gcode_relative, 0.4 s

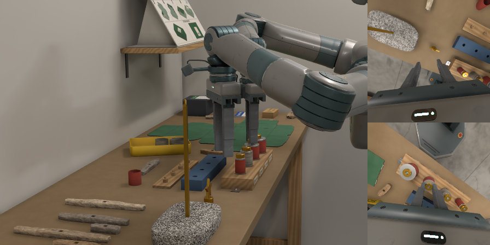R 407 121 895, 1 0 -100, -44 90 0, 25. L 405 462 943, 0 0 -100, 53 -85 0, 55. Base. Camera 47 1859 1290, 31 -93 -19, -95 -31 -2

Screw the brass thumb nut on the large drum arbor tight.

T1 G91 G1 X-0.1 Y0.6 Z-0.4 A0.0 B0.3 C-45.9 S0.4
